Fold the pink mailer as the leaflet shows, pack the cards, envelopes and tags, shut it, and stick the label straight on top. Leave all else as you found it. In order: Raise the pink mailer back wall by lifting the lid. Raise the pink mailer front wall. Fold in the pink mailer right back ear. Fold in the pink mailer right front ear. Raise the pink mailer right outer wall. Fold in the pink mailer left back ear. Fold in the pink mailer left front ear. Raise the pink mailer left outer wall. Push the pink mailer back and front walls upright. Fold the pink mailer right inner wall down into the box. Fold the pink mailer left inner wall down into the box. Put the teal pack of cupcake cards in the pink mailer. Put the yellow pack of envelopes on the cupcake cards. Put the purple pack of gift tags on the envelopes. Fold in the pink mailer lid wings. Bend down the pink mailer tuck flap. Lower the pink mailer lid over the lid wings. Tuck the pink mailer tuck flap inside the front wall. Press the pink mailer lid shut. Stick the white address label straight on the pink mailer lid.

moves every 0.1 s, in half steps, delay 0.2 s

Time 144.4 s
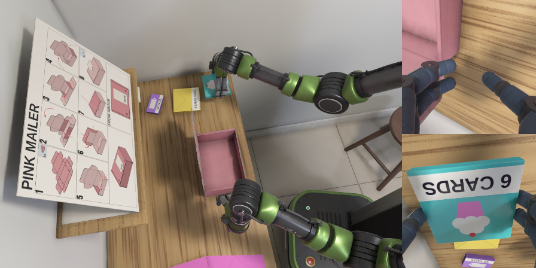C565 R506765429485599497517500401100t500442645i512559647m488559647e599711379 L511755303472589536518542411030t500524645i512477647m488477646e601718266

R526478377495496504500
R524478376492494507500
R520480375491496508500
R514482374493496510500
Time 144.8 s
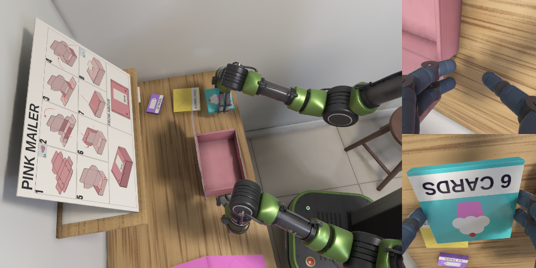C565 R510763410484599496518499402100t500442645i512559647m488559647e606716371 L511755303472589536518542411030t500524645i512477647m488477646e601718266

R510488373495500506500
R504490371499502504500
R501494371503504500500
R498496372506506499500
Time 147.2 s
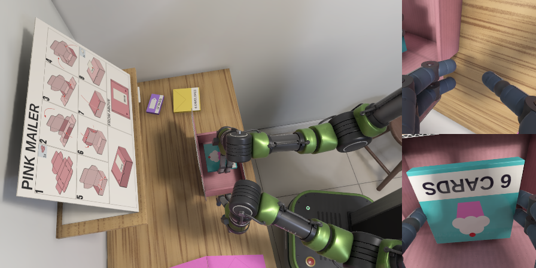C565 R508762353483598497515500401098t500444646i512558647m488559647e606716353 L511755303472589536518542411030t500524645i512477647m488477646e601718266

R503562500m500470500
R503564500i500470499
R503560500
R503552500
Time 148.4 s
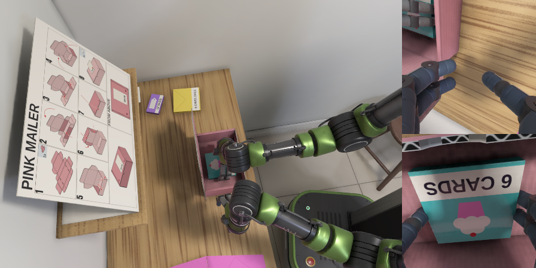C565 R509782353483598497515500401096t500445645i512558647m488558647e606716353 L511755303472589536518542411030t500524645i512477647m488477646e601718266

Rt500498500i500502500m500502500
Rt500498500i500503500m500503500
Rt500497500i500503500m500504500
Rt500488500i500510500m500510500
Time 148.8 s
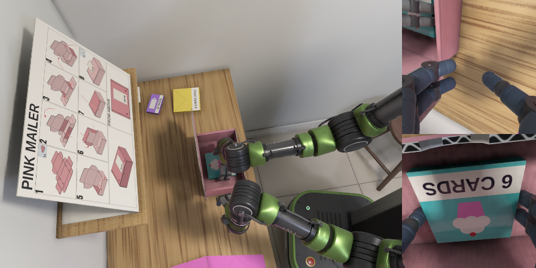C565 R509782353483598497515499401103t500441645i512561646m488561647e606716353 L511755303472589536518542411030t500524645i512477647m488477646e601718266

Rt500488500m500508500
Rt500492500i500504500m500503500
Rt500499500i500499500m500498500
Ri500497500
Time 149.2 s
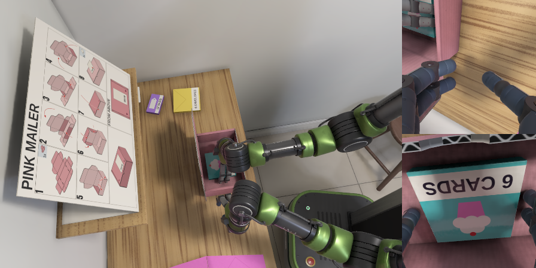C565 R509782353483598497515500401122t500430645i512569646m488569647e606716353 L511755303472589536518542411030t500524645i512477647m488477646e601718266

hold
R501496498
R501490498
R501480498
R503460500
R503442500
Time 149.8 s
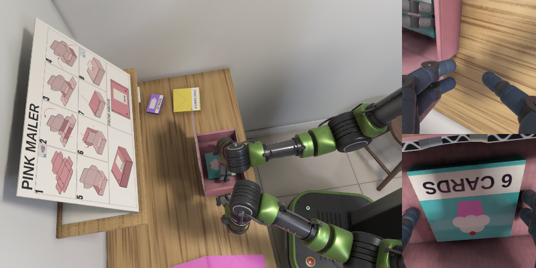C565 R508781353482598497515500401119t500431645i512567646m488567647e606716353 L511755303472589536518542411030t500524645i512477647m488477646e601718266

R503424500
R503416500
R503410500
R503412500
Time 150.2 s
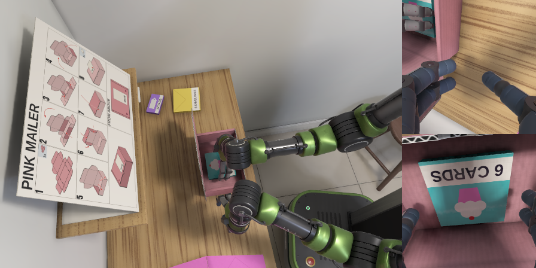C565 R509771353482598497515500401119t500431645i512567646m488567647e606717353 L511755303472589536518542411030t500524645i512477647m488477646e601718266

R502434501
R502460501
hold
hold
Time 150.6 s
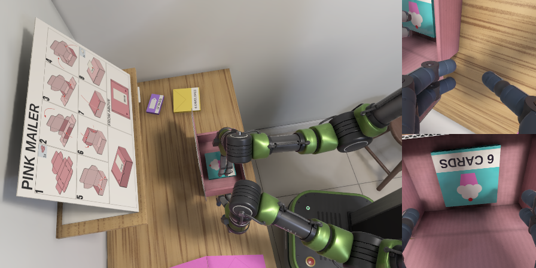C565 R509760353482598497515500401119t500431645i512567646m488567647e606716353 L511755303472589536518542411030t500524645i512477647m488477646e601718266

hold
hold
R519498514495514504500t500496500i500504500m500504500
R537498527488530506500t500493500i500507500m500507500
R552498541483542510500t500494500m500506500
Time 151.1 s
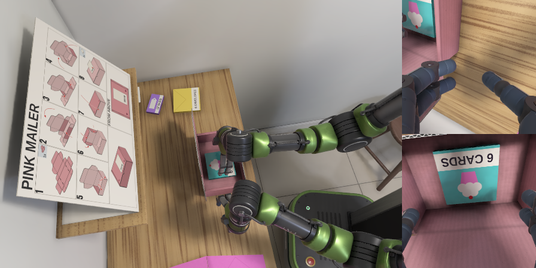C565 R509760353482598497515500401119t500431645i512567646m488567647e606716353 L511755303472589536518542411030t500524645i512477647m488477646e601718266

R557496544482546511500
R558496546482548511500
R557496544480548510500
R553498542480548510500
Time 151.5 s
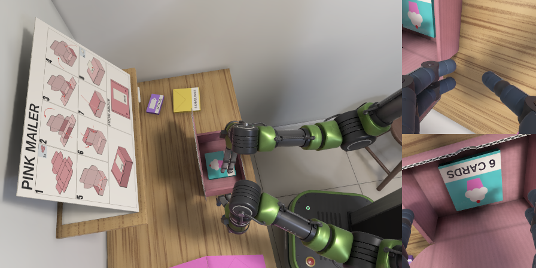C565 R515759358476597493495492400126t500425645i512574646m488574646e613720357 L511755303472589536518542411030t500524645i512477647m488477646e601718266

R552498541480548510500
R549500538482548511500
R545500536480548510500
R542504534480546510500
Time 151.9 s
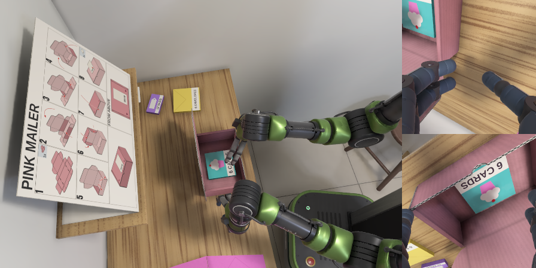C565 R523759365468594490471480406126t500425645i512574646m488574646e621723360 L511755303472589536518542411030t500524645i512477647m488477646e601718266

R538506533480546510500
R535508531480546510500
R530510530479548512500
R527510527479548512500
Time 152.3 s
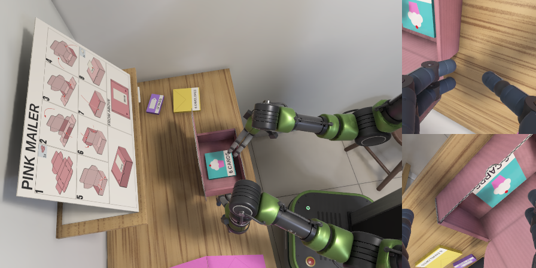C565 R529760370460591489451469419126t500425645i512574646m488574646e628724361 L511755303472589536518542411030t500524645i512477647m488477646e601718266

R524512528479548512500
R521512525478548509500
R521514525478546509500
R519514524478546509500
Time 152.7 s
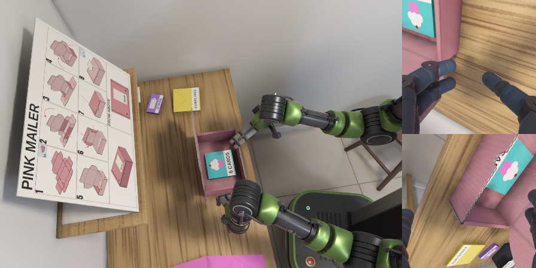C565 R533761374452587490435457438126t500425645i512574646m488574646e633725362 L511755303472589536518542411030t500524645i512477647m488477646e601718266

R519516524478546509500
R518516523477548508500
R516514522478548506500
R516512522476548505500
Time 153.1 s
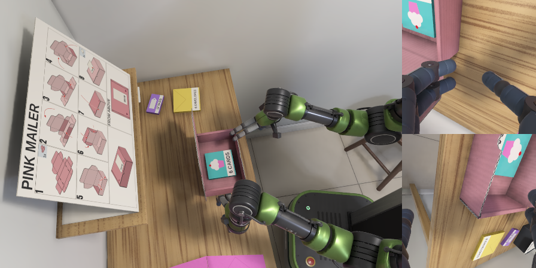C565 R536764378446584493424448461126t500425645i512574646m488574646e637726363 L511755303472589536518542411030t500524645i512477647m488477646e601718266

R519512521476548505500
R520512520476546505500
R520510520476546505500
R521508518478546503500
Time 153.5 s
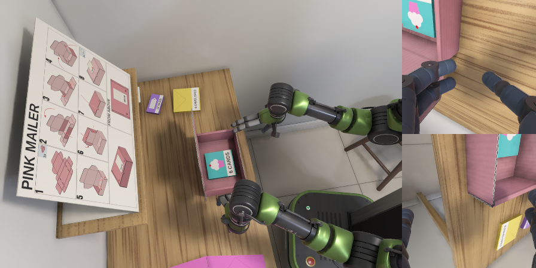C565 R538766382442581497419442488126t500425645i512574646m488574646e640726363 L511755303472589536518542411030t500524645i512477647m488477646e601718266

R521506518478548503500
R523504517478548503500
R524502518478548503500
R526500519476546502500
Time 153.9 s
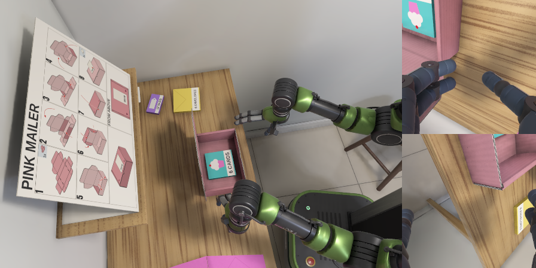C565 R541767385440580502421441515126t500425645i512574646m488574646e643726362 L511755303472589536518542411030t500524645i512477647m488477646e601718266

R527498517476546502500
R527494517477548501500
R527492517477548501500
R527490520479548502500
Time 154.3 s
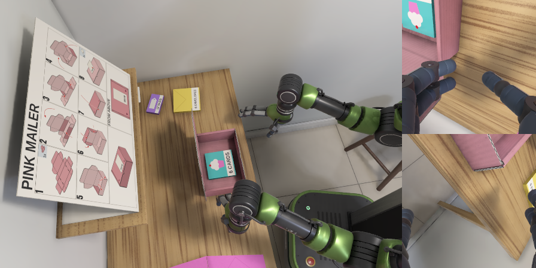C565 R544768388440580507429443542126t500425645i512574646m488574646e646726361 L511755303472589536518542411030t500524645i512477647m488477646e601718266

R529488521479548502500
R528486523479548502500
R527486525479548502500
R527486525479548502500
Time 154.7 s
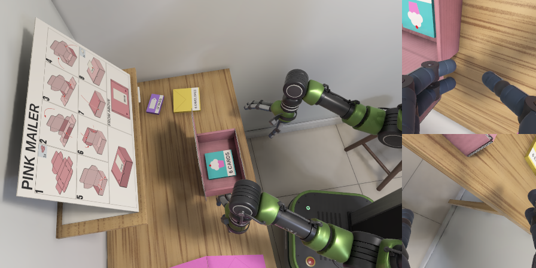C565 R548766391442580513443449564126t500425645i512574646m488574646e649726360 L511755303472589536518542411030t500524645i512477647m488477646e601718266

R525486526479548502500
R525488526480548500500
R524488528480550500500
R523490527482550501500
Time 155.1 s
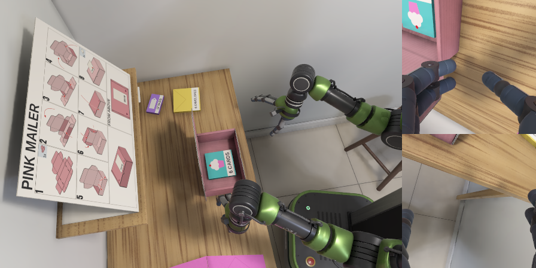C565 R552764395446582518463457582126t500425645i512574646m488574646e651726359 L511755303472589536518542411030t500524645i512477647m488477646e601718266

R523490527482550501500
R523492527479548502500
R523492527479548502500
R521494525477548501500
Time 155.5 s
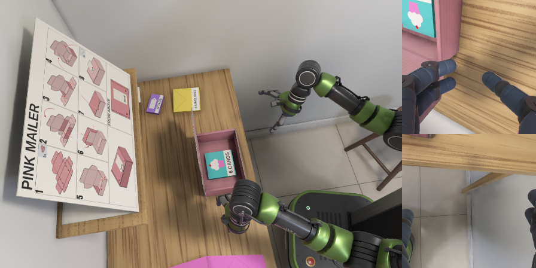C565 R556763400451584524486466593126t500425645i512574646m488574646e653726357 L511755303472589536518542411030t500524645i512477647m488477646e601718266

R521496525477548501500
R519496524477548501500
R521496523477546501500
R519496521477546501500
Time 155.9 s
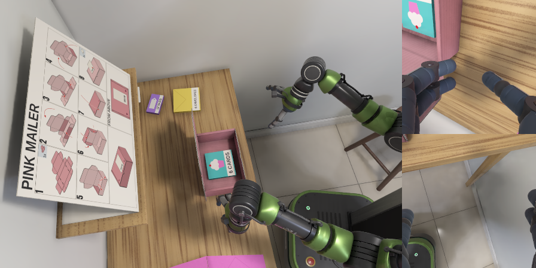C565 R559762404457587525511477597126t500425645i512574646m488574646e653726356 L511755303472589536518542411030t500524645i512477647m488477646e601718266

R520496520476546502500
R519496519474546501500
R518496516474544501500
R513498512482532501500
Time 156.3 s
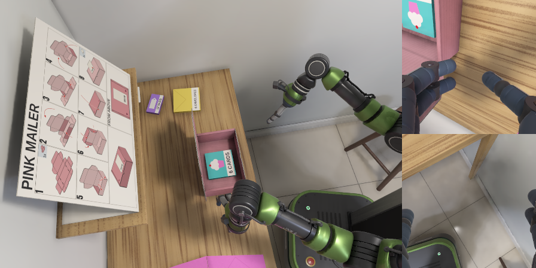C565 R562762408462589524534490593126t500425645i512574646m488574646e654726355 L511755303472589536518542411030t500524645i512477647m488477646e601718266

hold
hold
R503498500
hold
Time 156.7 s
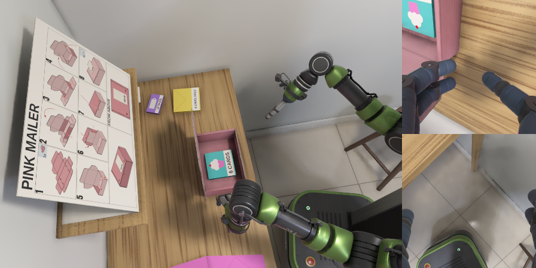C565 R564762409465591521549499587126t500425645i512574646m488574646e654726354 L511755303472589536518542411030t500524645i512477647m488477646e601718266

hold
R501494498 L501494498
R501482498e499484502 L501484498e500484500
R501470498e499472502 L501470498e500470500
R501466498e499464502 L501466498e500464500
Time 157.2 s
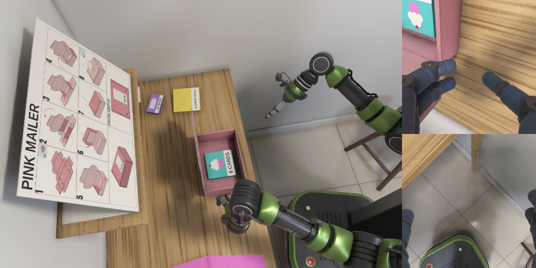C565 R564761409466592521550499587126t500425645i512574646m488574646e654725354 L511754303472589536518542411030t500524645i512477647m488477646e601717266

R503474500e499472502 L503474500e500472500
hold
hold
hold
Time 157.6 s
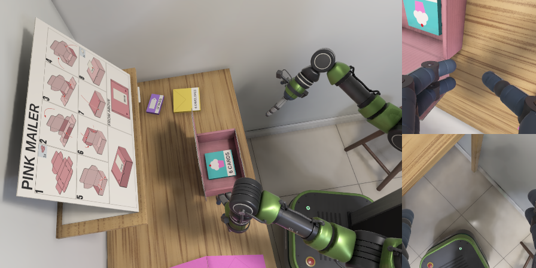C565 R564757409466591521550499587126t500425645i512574646m488574646e654721354 L511750303472589536518542411030t500524645i512477647m488477646e601713266

R501498498 L501498498
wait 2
B500498503
B501491511
B503481524
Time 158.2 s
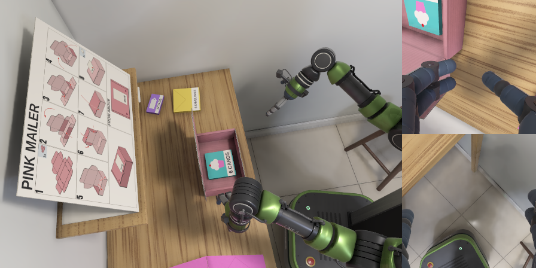C565 R564757409465591521550499587126t500425645i512574646m488574646e654721355 L511750303472589536518542411030t500524645i512477647m488477646e601713266

B506470538
B508461551
B509452561
B510446569
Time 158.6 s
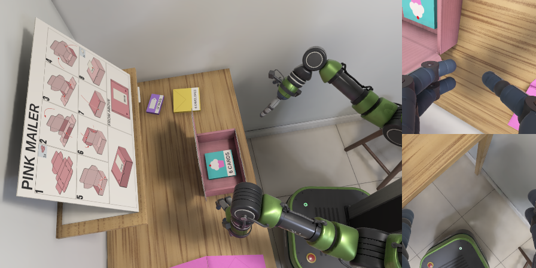C565 R552757409463591518541498591126t500425645i512574646m488574646e647721365 L511750298469589533527542413030t500524645i512477647m488477646e604713272

B512442575
B513441578
B513441578
B512443575
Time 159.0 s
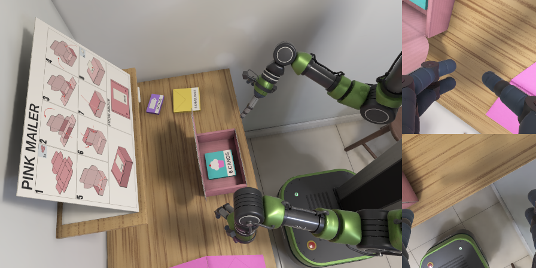C565 R529757409461591509520499598126t500425645i512574646m488574646e631721384 L512750291462589526544542421030t500524645i512477647m488477646e608713284

B511447570
B510453562
B508460552
B506469540
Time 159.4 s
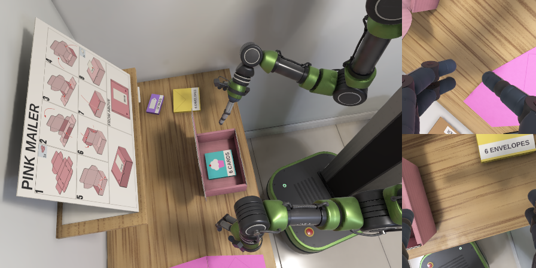C565 R506757402460592501500499600126t500425645i512574646m488574646e612721399 L513750284458589517560542431030t500524645i512477647m488477646e610713296

B503480527
B501491513
hold
hold
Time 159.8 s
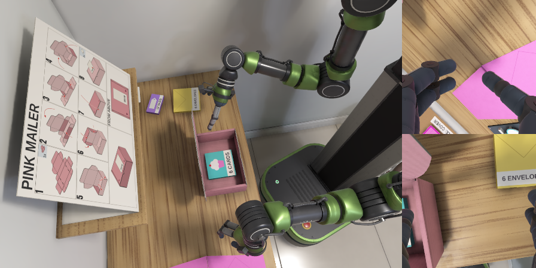C565 R498757398460592498491499600126t500425645i512574646m488574646e604721404 L515750280457589514565542437030t500524645i512477647m488477646e611713301

hold
hold
hold
R482510534500498497500
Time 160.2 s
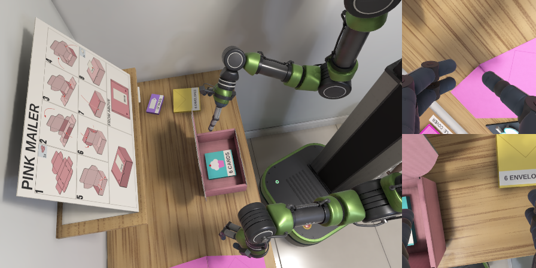C565 R499757397460591498491499600126t500425645i512574646m488574646e604721404 L516750280456589514565542437030t500524645i512477647m488477646e611713301

R462518564500494493500 L503498500
R442526589500494490500
R429530596501496486500
R419530597500498480500
